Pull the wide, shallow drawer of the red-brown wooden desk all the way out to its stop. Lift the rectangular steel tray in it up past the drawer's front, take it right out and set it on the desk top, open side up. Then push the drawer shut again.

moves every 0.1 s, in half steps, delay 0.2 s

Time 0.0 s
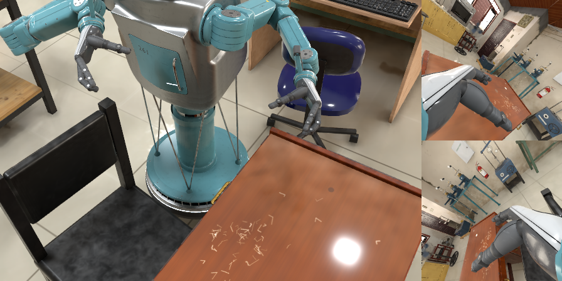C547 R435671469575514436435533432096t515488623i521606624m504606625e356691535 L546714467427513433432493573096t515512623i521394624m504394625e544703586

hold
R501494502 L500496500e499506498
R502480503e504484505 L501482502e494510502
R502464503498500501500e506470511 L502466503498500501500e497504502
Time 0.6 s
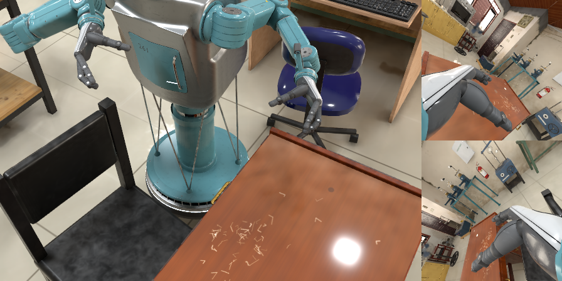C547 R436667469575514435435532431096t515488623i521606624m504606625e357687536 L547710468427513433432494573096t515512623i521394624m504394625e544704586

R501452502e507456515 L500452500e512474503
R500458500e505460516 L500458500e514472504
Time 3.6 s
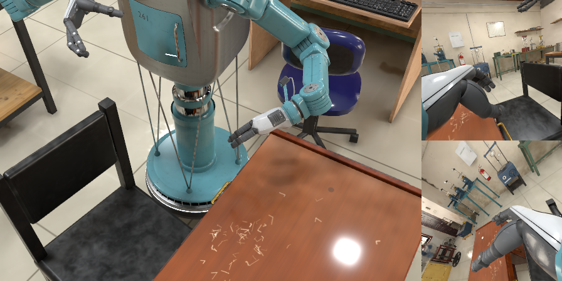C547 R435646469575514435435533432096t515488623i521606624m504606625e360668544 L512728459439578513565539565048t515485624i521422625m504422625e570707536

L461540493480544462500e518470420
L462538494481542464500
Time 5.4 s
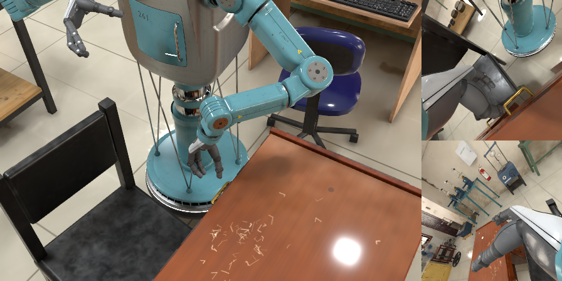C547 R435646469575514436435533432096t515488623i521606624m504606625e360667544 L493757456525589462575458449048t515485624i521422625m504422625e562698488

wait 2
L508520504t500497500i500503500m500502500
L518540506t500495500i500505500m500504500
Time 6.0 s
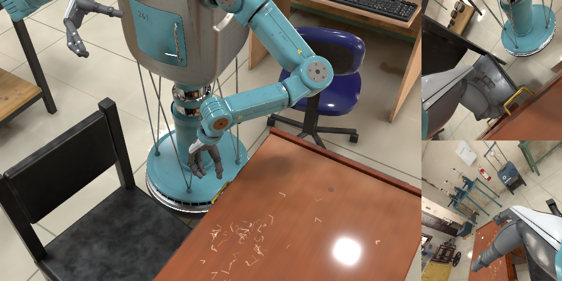C547 R435646469575514436435533431096t515488623i521606624m504606625e360667544 L494760457524589463575458449046t515484624i521423625m504423625e563698489

L526560507t500496500i500505500m500504500
L527552505i500505500m500504500
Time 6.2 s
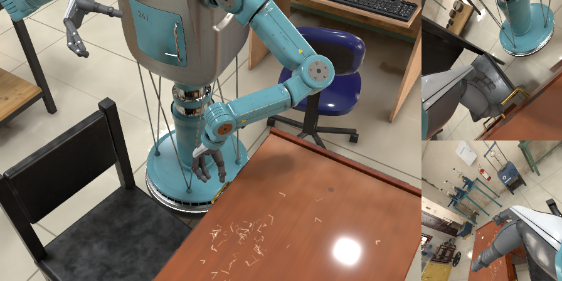C547 R435646469575514436435533432096t515488623i521606624m504606625e360668544 L497768458524589463575458449039t515480624i521427625m504426625e564699492

L522540503t500497500i500505500m500504500
L514530502t500497500i500505500m500504500
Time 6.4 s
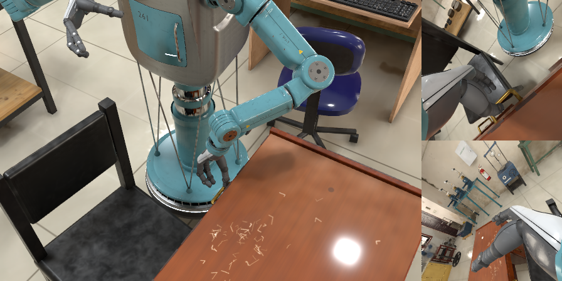C547 R435646469575514436435533432096t515488623i521606624m504606625e360668544 L500772458524589462575458449035t516479624i521430625m504428625e565700494

L498516507t500496500i500505500m500504500
L480506513500504500500t500497500i500505500m500504500
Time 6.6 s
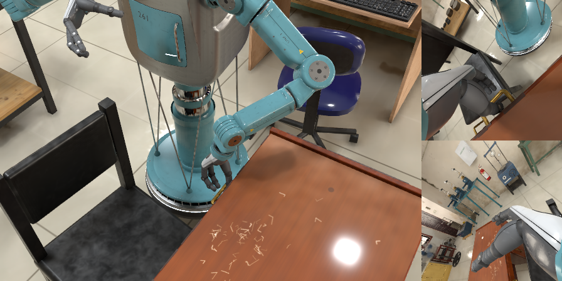C547 R435646469575514436435533432096t515488623i521606624m504606625e360668544 L502776459524589462575458449030t515477624i521433625m504431625e565701495

L461500525500508503500t500497500i500505500m500504500
L446498538499510506500t500501500i500505500m500504500
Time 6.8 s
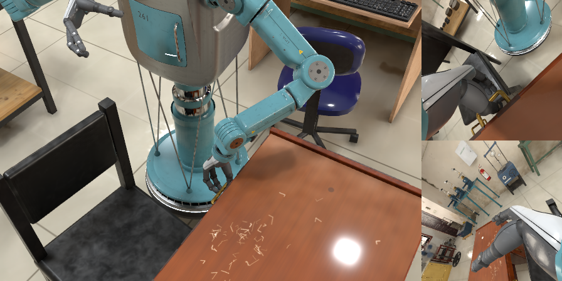C547 R435646469575514436435533432096t515488623i521606624m504606625e360668544 L500778460524589462575458449025t516475624i521437625m504434625e564702495

L429498549499510508500i500505500m500504501
L421498552499512508500i500505500m500504501
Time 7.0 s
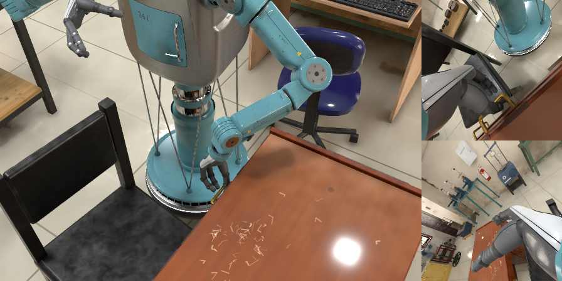C547 R436646469575514436435533432096t515488623i521606624m504606625e360668544 L497778462522590461574459447026t516478625i521439625m504436625e562705496

L420498553499514508500i500506500m500505500
L420498553499514508500i500506500m500506500
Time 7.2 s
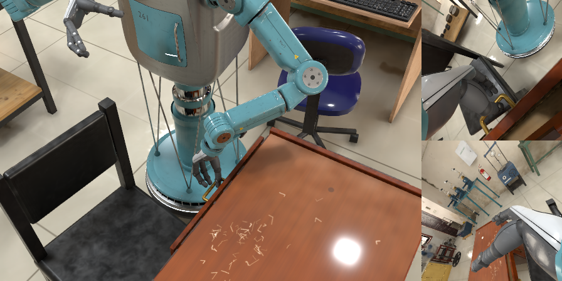C547 R435646469575514436435533432096t515488623i521606624m504606625e360668544 L489778468518590460573461444025t517480625i521442626m504438626e558709497

L418500554499514508500i500506500m500506500e451544518
L418500554499514508500m500506500e448544521
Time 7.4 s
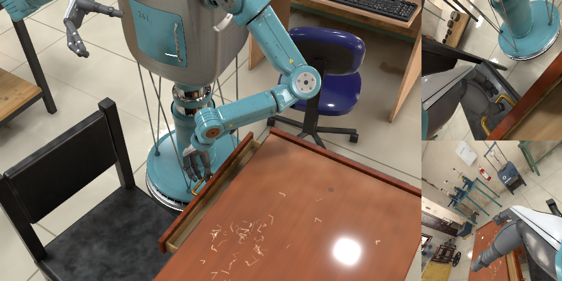C547 R435646469575514436435533432096t515488623i521606624m504606625e360668544 L478778474512590459571463440021t517480625i521446626m504442626e554713498

L420498553499514508500i500502499m500503499
L420498553499514508500t499491499i500503499m500501499
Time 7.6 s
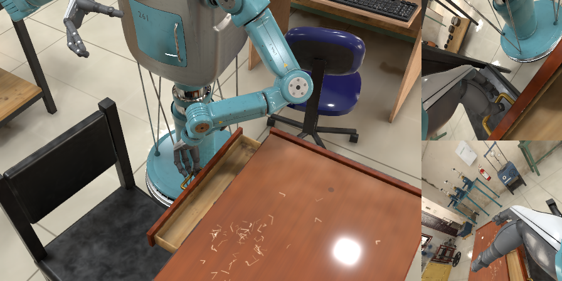C547 R435646469575514436435533432096t515488623i521606624m504606625e360667544 L470778480508590458568464436018t517480625i521449626m504446626e548718500

L420500553501514507500t499486497i499506497m500501498
L420500553501512507500t499481496i499509496m500503498
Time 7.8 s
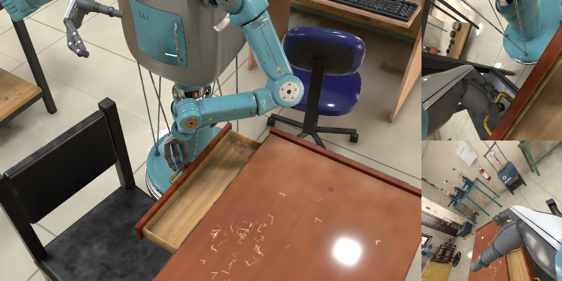C547 R435646469575514436435533432096t515488623i521606624m504606625e360668544 L461778486503590457566466433015t517479625i521451625m504447625e543721502

L423498554499512508500t499483496
L426498551501512507500t500487497i500505498m500503499
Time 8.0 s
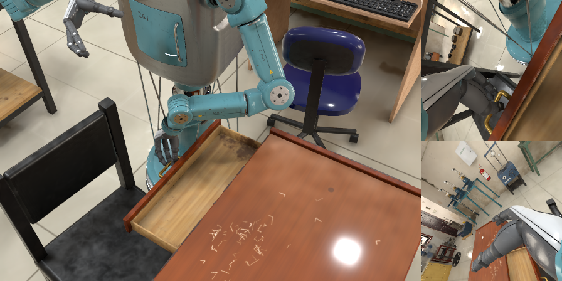C547 R435646469575514436435533432096t515488623i521606624m504606625e360667544 L455778490500590457564467431008t517474624i520454624m504448624e536724503

L434498545501512507500t500491498
L446500538t500490497i499507497m500502500
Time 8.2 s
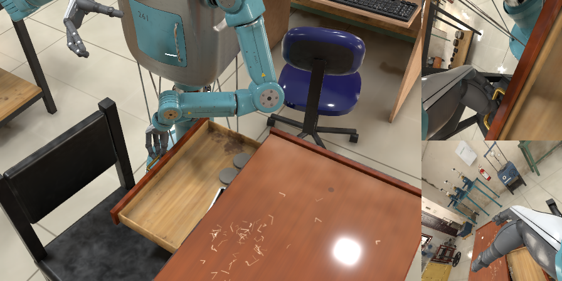C547 R435646469575514436435533432096t515488623i521606624m504606625e360667544 L447778495495590457562469428002t517469623i520455623m504450623e530727505

L461500528500504503500i498508497e465512517
L472498520t499488497i498509496m500503500e476508514
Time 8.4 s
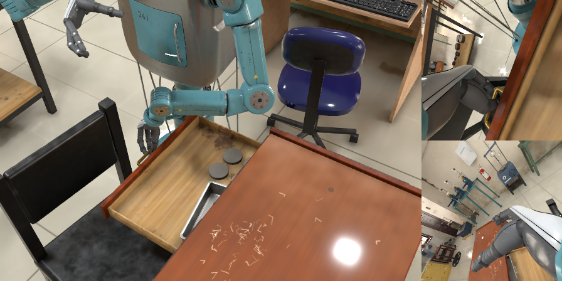C547 R435646469575514436435533432096t515488623i521606624m504606625e360667544 L440778500492590457560470426001t517469623i521455623m504451623e525728506

L483498511i499510496e483504508
L489500506t499487497
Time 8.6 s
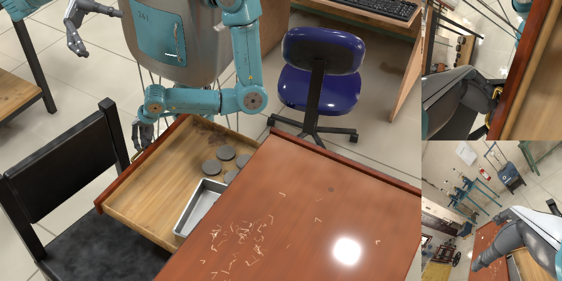C547 R435646469575514436435533432096t515488623i521606624m504606625e360668544 L436778502491590457560470425001t517469623i519455624m504452623e522729508

Li502511495m500502499
Lt499485496i500509496
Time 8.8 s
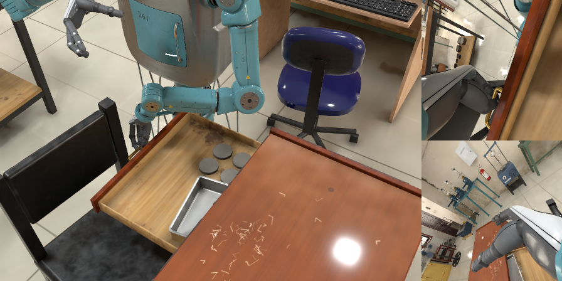C547 R435646469575514436435533431096t515488623i521606624m504606625e360667544 L434778504491590457560470425000t517470624i520455624m504454623e521730508

L498498501
hold
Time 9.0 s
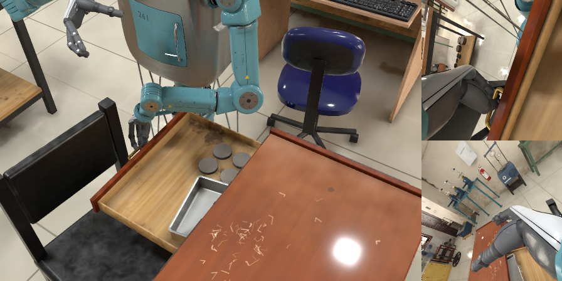C547 R435646469575514436435533431096t515488623i521606624m504606625e360668544 L434778504491590457560471425000t518470624i520456623m504455622e521730508

hold
L500496500t498489497i500506497
L502492499t499496499i500502499
L502488499t500501500i499500500m500499500
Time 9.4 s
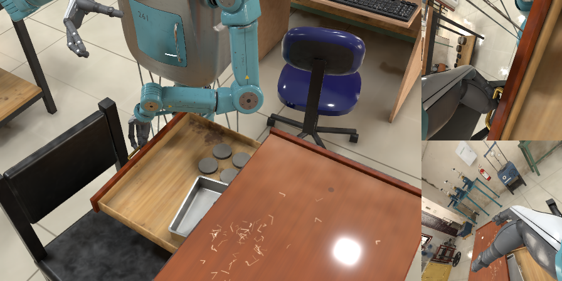C547 R435646469575514436435533432096t515488623i521606624m504606625e360668544 L434778504491590457560471425000t518470624i521455624m504455622e521730508

L500482500t500502500i499500500m500499500
L500466500t499503500i499500500m500499500
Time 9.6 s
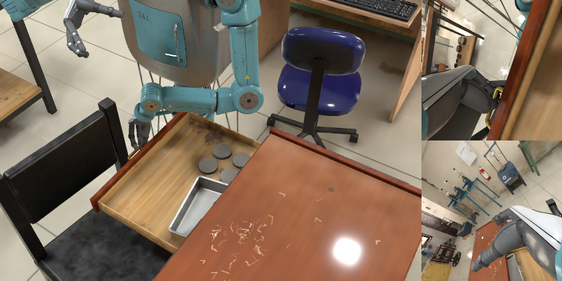C547 R435646469575514436435533432096t515488623i521606624m504606625e360668544 L434777503490590457560471425003t519471624i520452625m504453623e521729508

L503450498t499502500i500501499m500498500
L512442483500498500500t499504500i500495500m500492501
